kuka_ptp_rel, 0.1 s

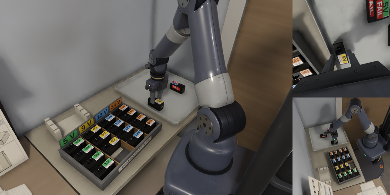R joints 36 38 103 0 39 -22, 371 -228 55, -1 0 -100, -25 -97 0, 42. Torso joints 499. Base. Camera 52 535 705, 35 -71 -62, -89 -46 3

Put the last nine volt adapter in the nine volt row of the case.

PTP_REL {A1 0.01, A2 0.08, A3 -0.04, A4 0.00, A5 -0.04, A6 -0.01}
